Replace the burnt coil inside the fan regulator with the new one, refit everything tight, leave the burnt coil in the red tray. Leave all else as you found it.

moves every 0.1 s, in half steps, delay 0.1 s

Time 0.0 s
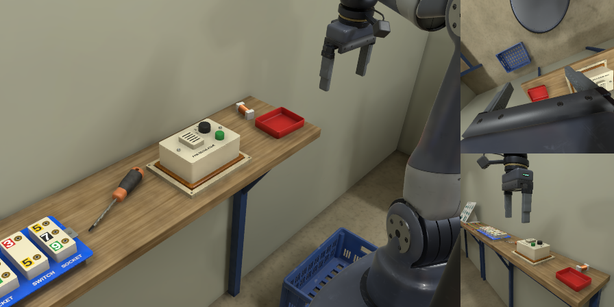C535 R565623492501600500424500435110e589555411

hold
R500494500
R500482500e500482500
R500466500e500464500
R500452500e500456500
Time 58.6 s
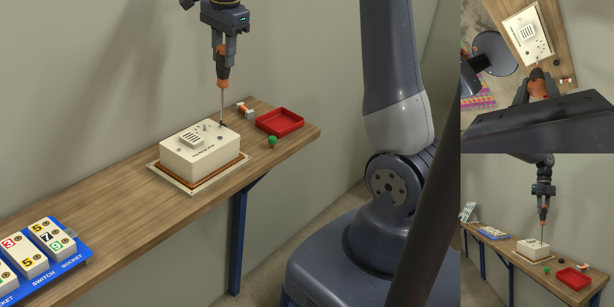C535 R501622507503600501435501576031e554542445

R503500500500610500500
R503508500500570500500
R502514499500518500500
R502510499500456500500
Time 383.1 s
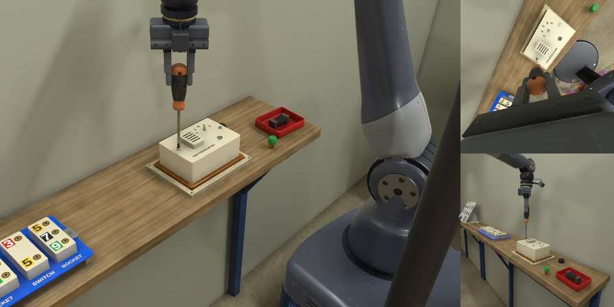C535 R479623482499600500600501505031e548542437

R500508500499620498500
R500508500497618500500
R501508502497618500500
R501508502499620498500
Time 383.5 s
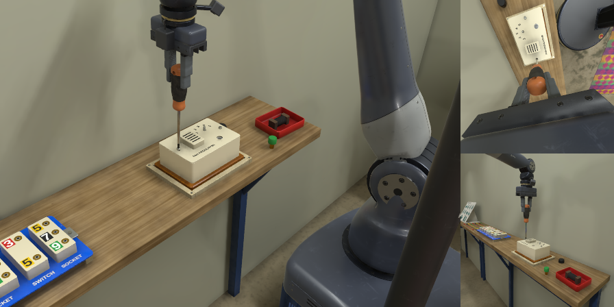C535 R478623482500600500575501434031e547542437

R501508502499622498500
R501508502499620498500
R504508502499620498500
R504508502499620498500
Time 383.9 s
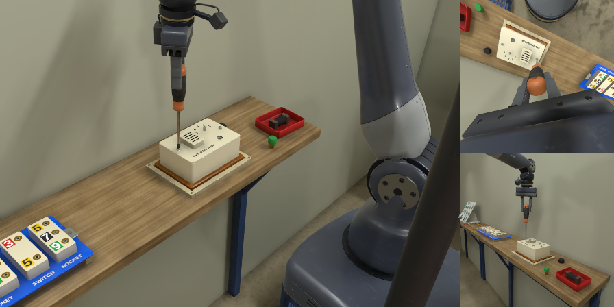C535 R478623482500600500485500401031e547542438

R504508502499620498500
R504508502498618497500
R504508502498620497500
R506508501498620497500
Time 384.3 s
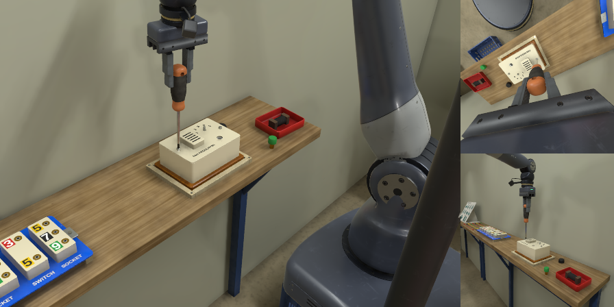C535 R478623483499600500414499449031e547542438

R506508501499622498500
R506508501498622497500
R504508499498618497500
R506508498498620497500
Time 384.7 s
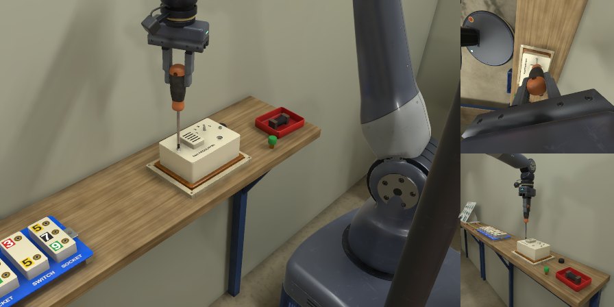C535 R478623483499600500406499534031e547542438

R506508498498622497500
R504508499496622498500
R504508499496612498500
R503508498498572497500
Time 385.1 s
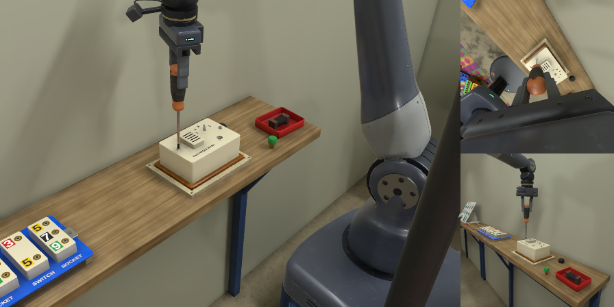C535 R479623483499600500467499594031e548542438

R503508498
hold
hold
R504498499499500498500
R504490499499492498500
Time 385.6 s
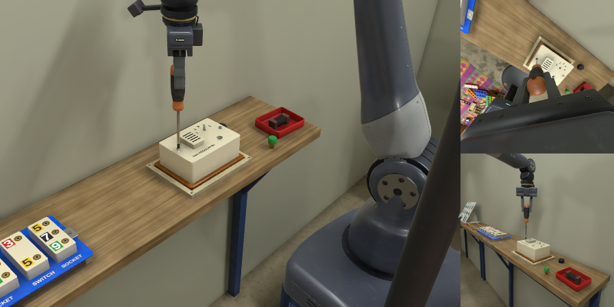C535 R479623483499600500487499599031e548542437

R504488499499452498500
R503492500500408500500
R500498500500384500500
R500498500501382502500
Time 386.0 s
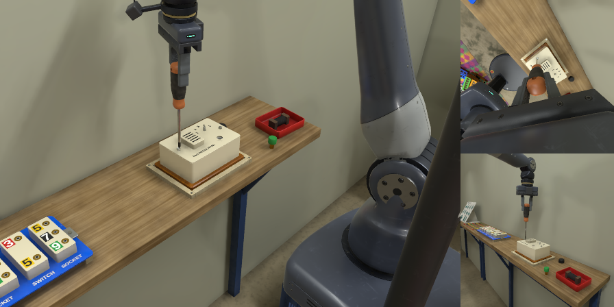C535 R479622483500600499444500583031e548542437

R500498500501384502500
R503498500503380500500
R503500500503380500500
R502498499500382500500
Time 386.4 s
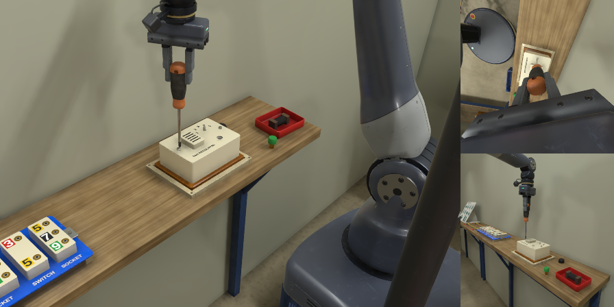C535 R479622483500600500400500509031e548542438

R502498499500382500500
R502498499501382502500
R502498499501380502500
R502498499503380500500
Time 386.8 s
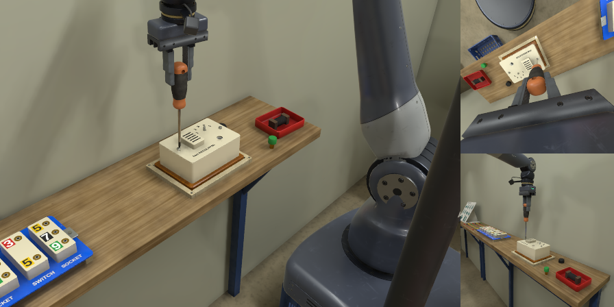C535 R478622483500600500429500429031e547542438

R502500499503380500500
R502498499502380499500
R503498500500380500500
R503498500501380502500
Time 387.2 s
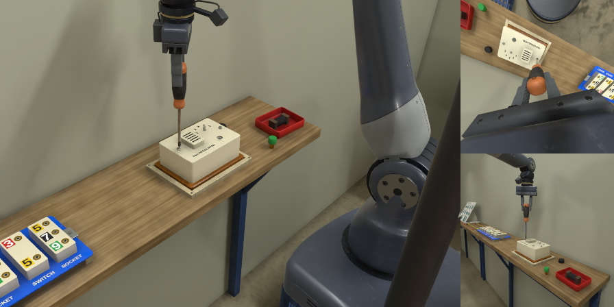C535 R478622482501600500510500400031e547542437

R504498499501380502500
R503498498503382500500
R503500498503380500500
R504498499500380500500
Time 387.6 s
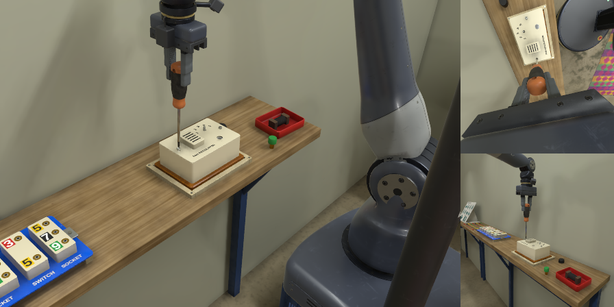C535 R478622482500600500577500436031e548542437

R504498502500382500500
R503500500501390502500
R503508500501428502500
R503512500500482500500
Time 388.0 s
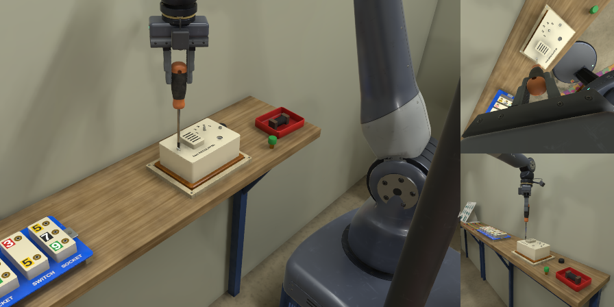C535 R479622482500600500598500517031e548542437

R502510499500546500500
R502508499499594498500
R500506500497616500500
R501506502497618500500
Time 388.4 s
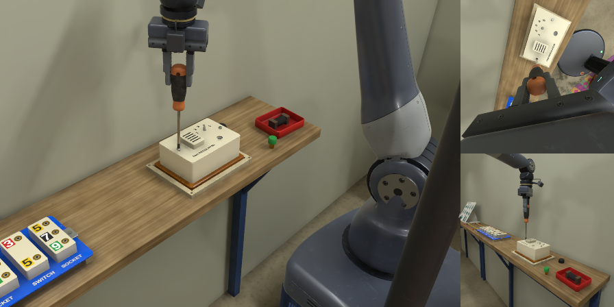C535 R479623482500600501600500494031e548542437

R500506500499620498500
R500506500499622498500
R501506502499622498500
R504506502500620500500
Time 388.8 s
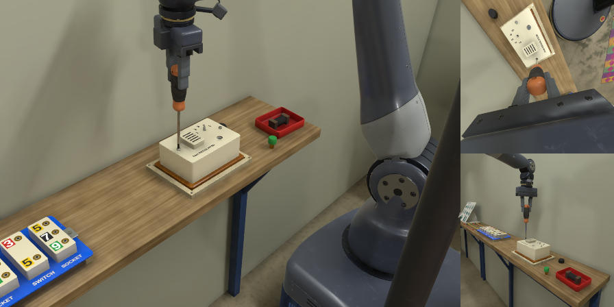C535 R478623482500600500549500413031e547542437

R504506502500620500500
R504506502499622498500
R502506503499622498500
R504506502499620498500
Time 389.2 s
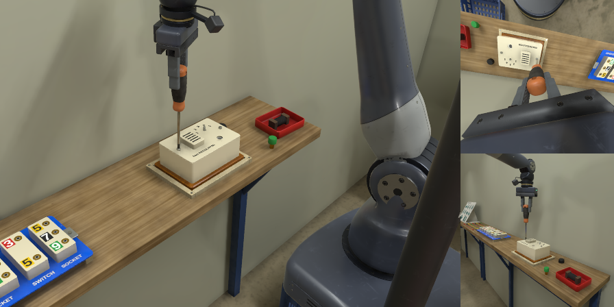C535 R478623482499600500464500407031e547542438

R504506502499620498500
R504506502499622498500
R504506502498622497500
R506506501498622497500
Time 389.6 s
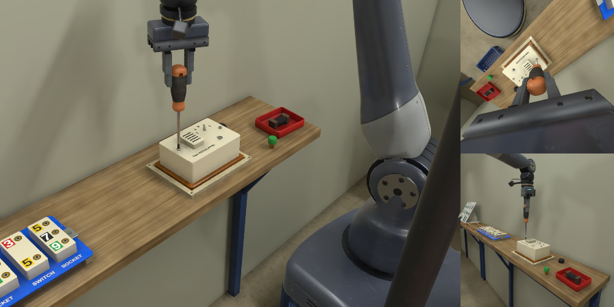C535 R478623483499600500405499469031e547542438

R506506501499622498500
R506506501499620498500
R504506499496620498500
R504506499496620498500
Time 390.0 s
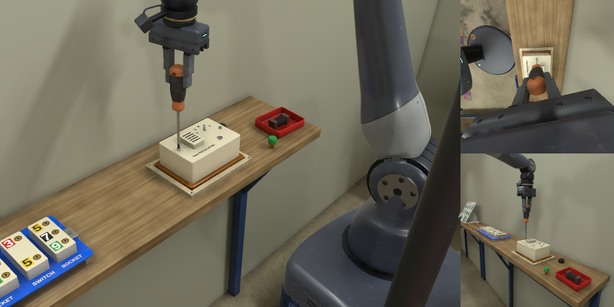C535 R479623483499600500416499554031e548542438

R504506499498620497500
R503506498498614497500
R503506498499572498500
R504506499499528498500
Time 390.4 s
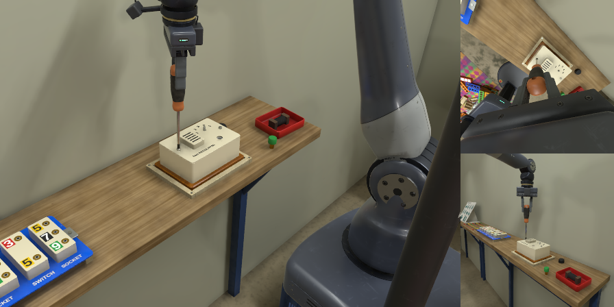C535 R479623483499600500483499598031e548542438

hold
hold
R503496498
R503490498499492498500
R504488499499452498500
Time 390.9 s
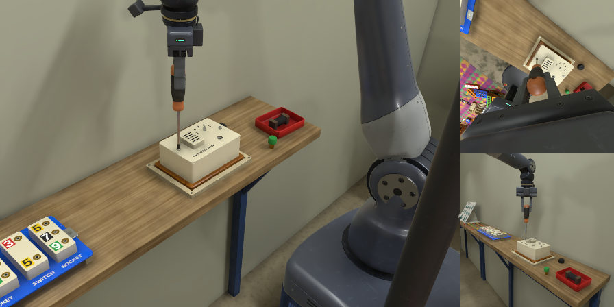C535 R479623483499600500488499599031e548542437

R503494500500406500500
R501498502501386502500
R501498502501384502500
R501498502502382499500
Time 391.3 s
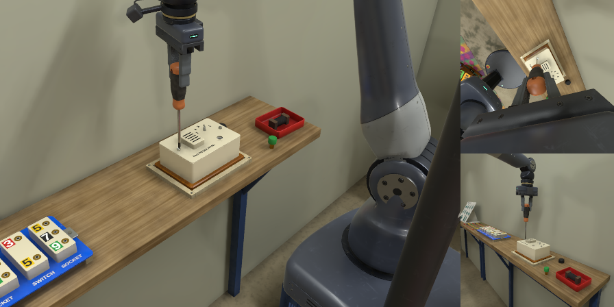C535 R479622483500600500435500576031e548542437

R502498499502382499500
R502498499501380502500
R502498499501380502500
R502500499500382500500
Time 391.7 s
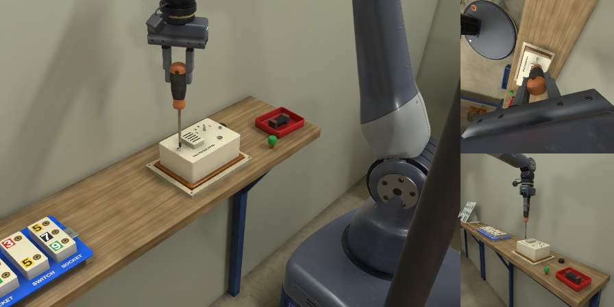C535 R479622483500600500400500499031e548542438

R500500500502380499500
R500498500501382502500
R502498499501382502500
R504498499501382502500
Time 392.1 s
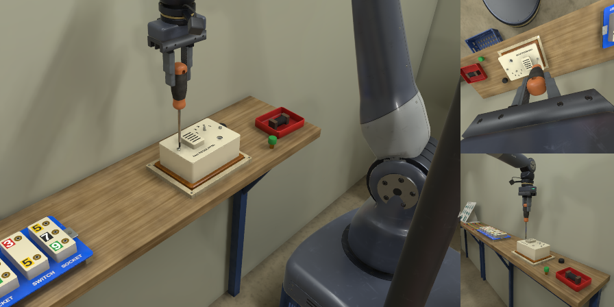C535 R478622483500600500438500422031e547542438

R503498498502382499500
R502498499502382499500
R502498499501380502500
R504498499501382502500
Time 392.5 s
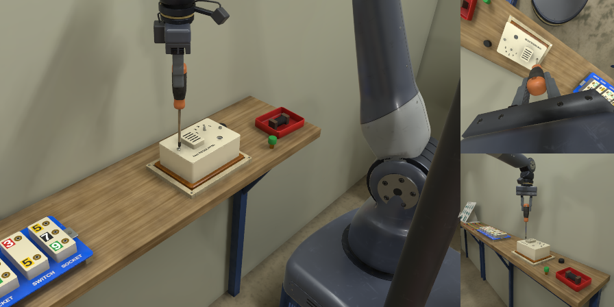C535 R478622482501600500522500402031e547542437

R504498499503382500500
R503498500503382500500
R503498500500382500500
R504498499500384500500
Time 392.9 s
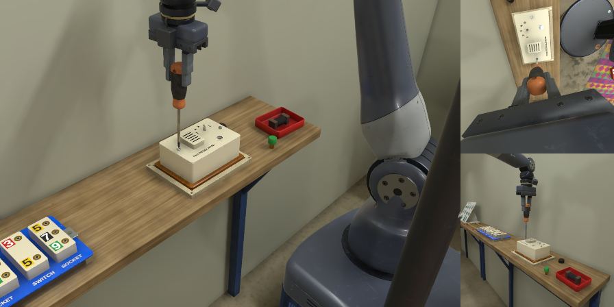C535 R478622482500600501590500456031e548542437

R503500500501390502500
R503508500501428502500
R503514500500482500500
R502510499500544500500
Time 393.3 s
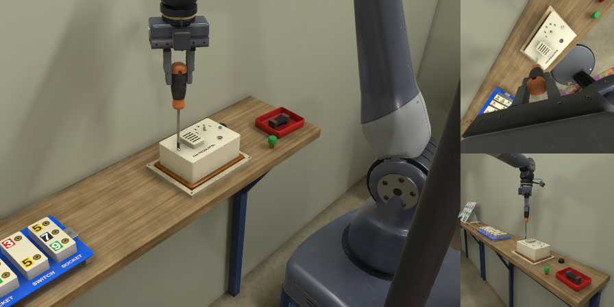C535 R479623482499600500596500527031e548542437

R502506499499594498500
R500506500497616500500
R501506502497622500500
R501506502497624500500
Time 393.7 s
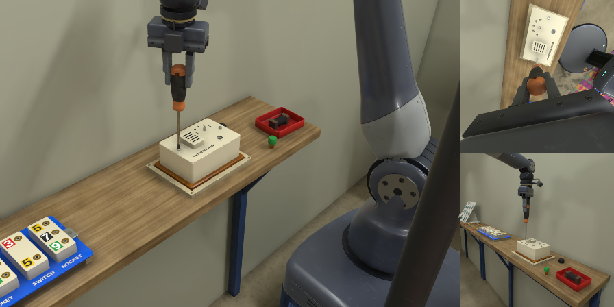C535 R479623482500600500597500474031e548542437

R501506502499622498500
R500506500499622498500
R503506500499622498500
R503506500499622498500
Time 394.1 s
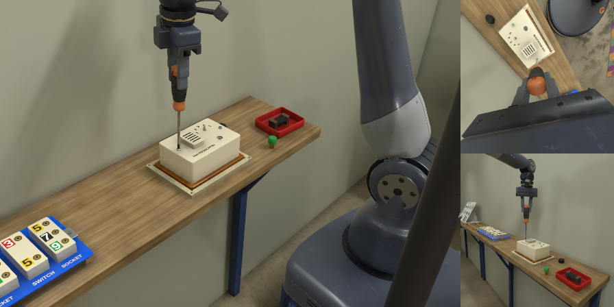C535 R478623482500600500540500408031e547542438

R504506502499622498500
R504506502499620498500
R504506502499620498500
R504506502499622498500
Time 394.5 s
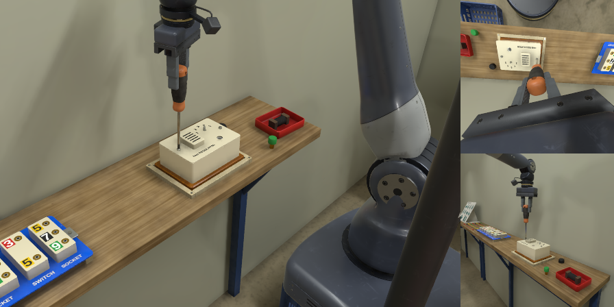C535 R478623482499600500454499411031e547542438

R504506502498620497500
R504506502498620497500
R506506501499620498500
R504506499499620498500
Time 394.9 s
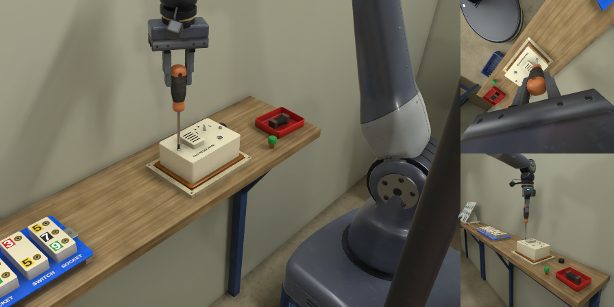C535 R478623483499600500402499480031e547542438

R504506499498620497500
R504506499498620497500
R504506499496622498500
R504506499497622500500
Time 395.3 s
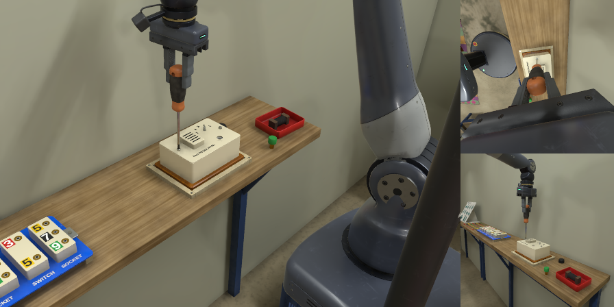C535 R478623483499600500416499554031e548542438

R503506498499614498500
R503506498499572498500
hold
hold
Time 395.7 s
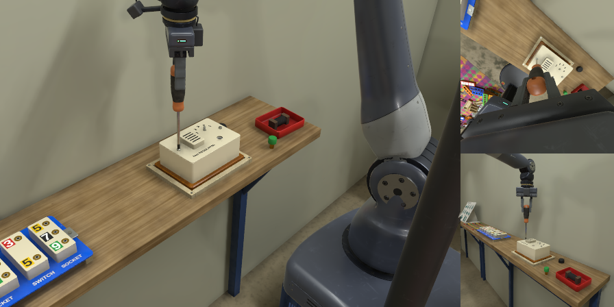C535 R479623483499600501485499599031e548542437

R503506500499502498500
R503504500
R504496499
R503490498499492498500
